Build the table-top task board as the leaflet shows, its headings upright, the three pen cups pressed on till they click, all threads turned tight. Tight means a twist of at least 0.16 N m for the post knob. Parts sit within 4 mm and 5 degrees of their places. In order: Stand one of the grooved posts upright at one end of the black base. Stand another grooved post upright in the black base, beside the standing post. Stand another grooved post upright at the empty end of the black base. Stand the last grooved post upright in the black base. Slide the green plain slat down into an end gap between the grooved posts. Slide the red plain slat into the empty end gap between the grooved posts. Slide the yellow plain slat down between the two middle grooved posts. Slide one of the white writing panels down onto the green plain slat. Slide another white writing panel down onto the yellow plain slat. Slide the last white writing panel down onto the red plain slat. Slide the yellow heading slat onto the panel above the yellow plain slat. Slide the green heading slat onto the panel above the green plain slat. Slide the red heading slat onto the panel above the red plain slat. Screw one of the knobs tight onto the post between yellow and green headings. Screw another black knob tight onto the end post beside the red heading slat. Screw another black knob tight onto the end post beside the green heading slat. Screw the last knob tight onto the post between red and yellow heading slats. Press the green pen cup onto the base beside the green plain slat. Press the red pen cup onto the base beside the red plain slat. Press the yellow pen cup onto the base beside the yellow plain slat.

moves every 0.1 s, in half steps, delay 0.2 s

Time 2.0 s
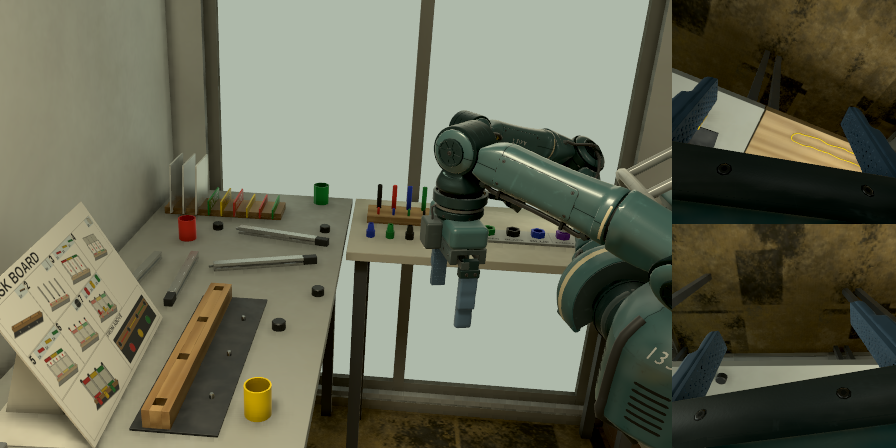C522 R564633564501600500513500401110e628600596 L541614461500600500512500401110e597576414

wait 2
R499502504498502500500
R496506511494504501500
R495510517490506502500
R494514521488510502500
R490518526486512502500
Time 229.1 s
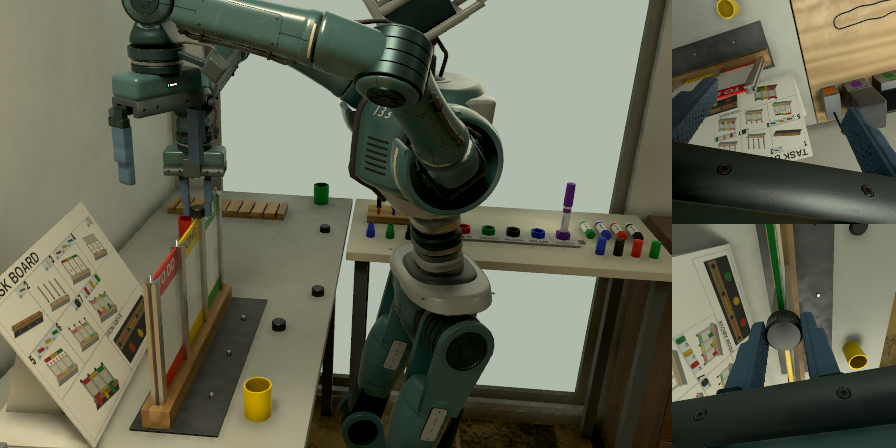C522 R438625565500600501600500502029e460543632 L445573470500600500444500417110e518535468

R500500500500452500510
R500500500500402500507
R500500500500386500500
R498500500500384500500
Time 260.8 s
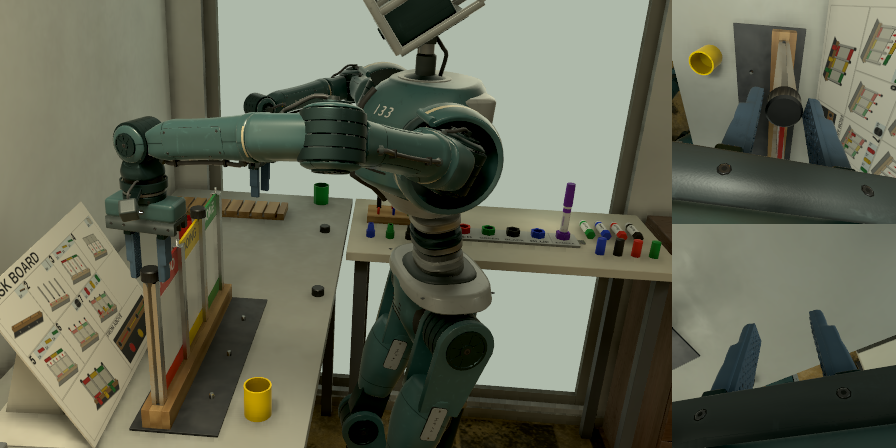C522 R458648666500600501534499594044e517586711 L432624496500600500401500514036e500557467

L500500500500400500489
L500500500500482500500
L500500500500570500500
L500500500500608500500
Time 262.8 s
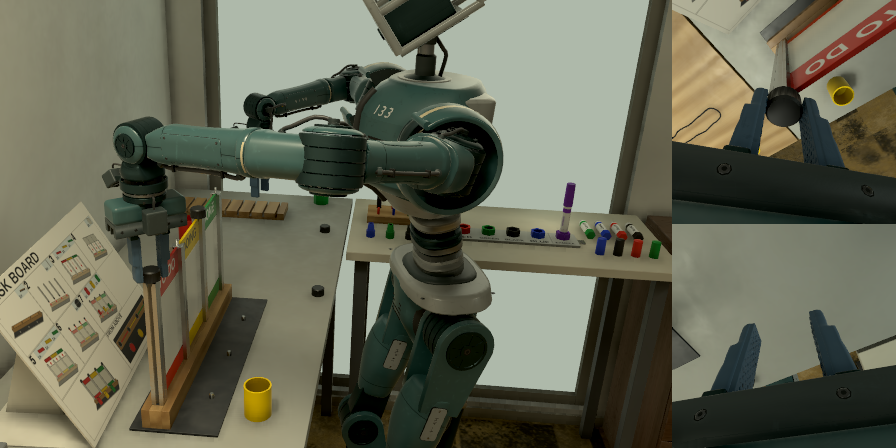C522 R458648666500600501534499594044e517586711 L432624496500600500588500548029e500565464

L500500500500616500500
L500500500500616498500
L500500500500616498500e500502500
L500500500500616500500
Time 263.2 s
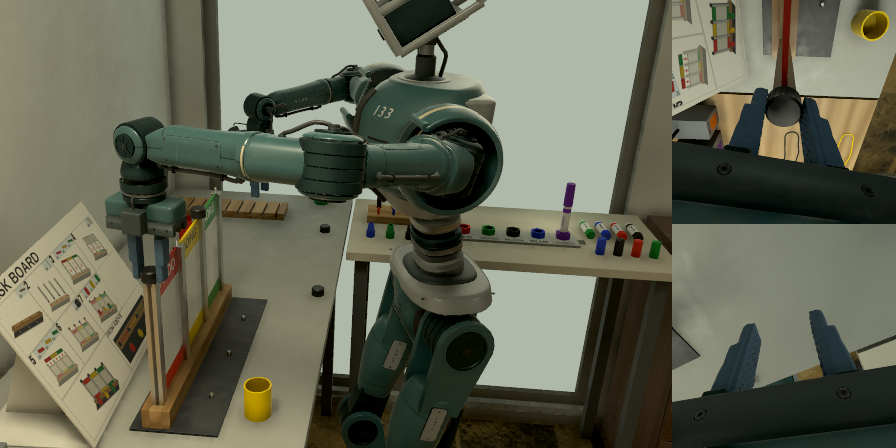C522 R458648666500600501534499594044e517586711 L432624496500600500592500462029e500566464

L500500500500616500500
L500500500500616498500
L500500500498608498500
L500500500498568500500e500500500
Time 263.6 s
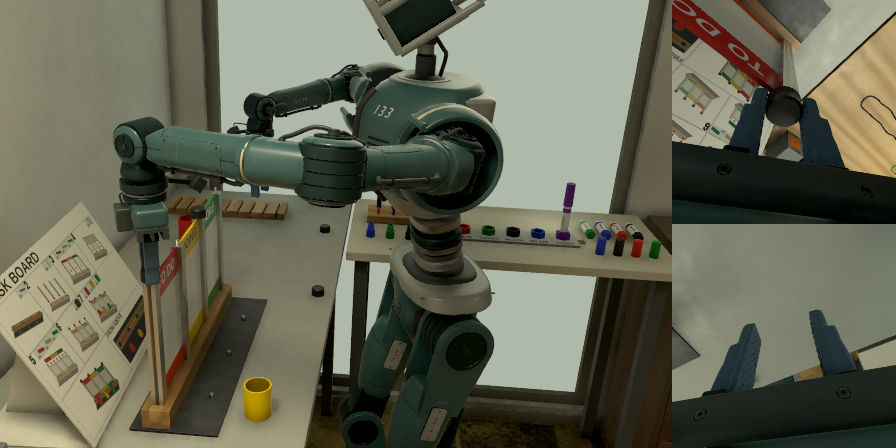C522 R458648666500600501534499594044e517586711 L432625496500600500529500404029e500568464

hold
hold
L500500498500500500500
hold
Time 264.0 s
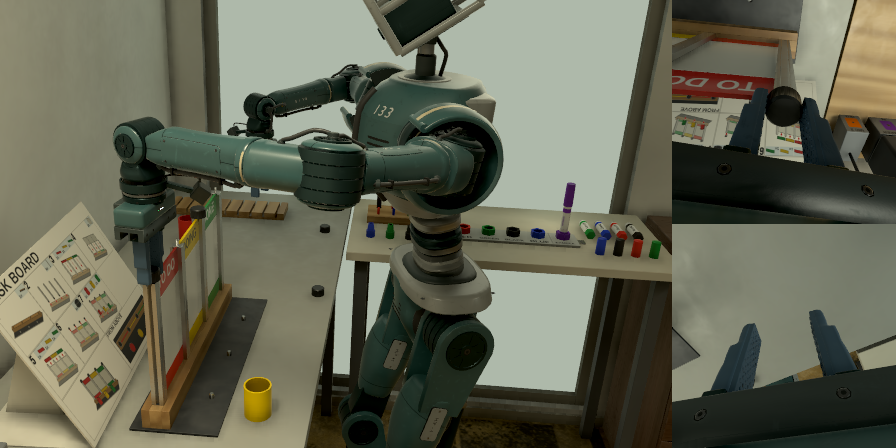C522 R458648666500600501534499594044e517586711 L432625496500600500477500403029e500568464

hold
L500500500498450500510
L500500500498402500507
L500500500500386500500e502488502
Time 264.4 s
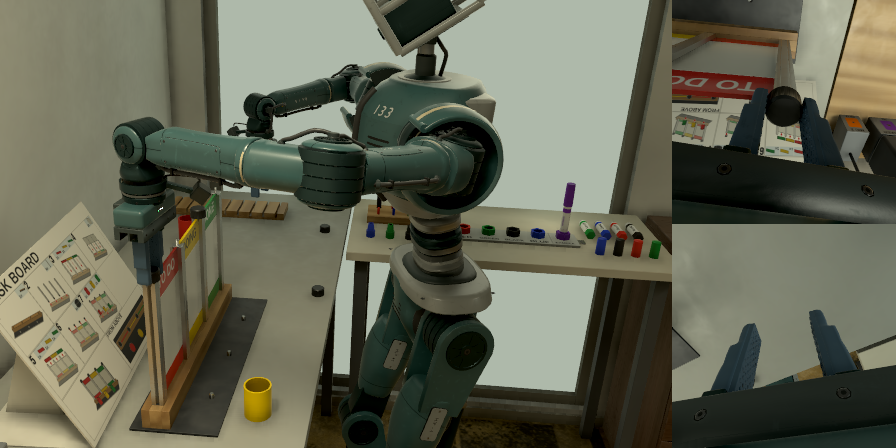C522 R458648666500600501534499594044e517586711 L432625496500600500477500403029e500568463

L500500500500384500500
L500498500500384500500
L500500502500384500500
L500500500500384502500
